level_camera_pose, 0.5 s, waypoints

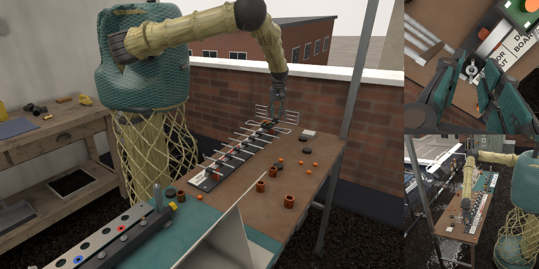R 373 508 1251, 0 100 0, -95 0 30, 28. Base. Camera 616, -2 44 90, 100 5 0
R593627563500600500405500530028 B500500500

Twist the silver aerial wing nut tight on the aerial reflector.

R593624563500600500411500454029
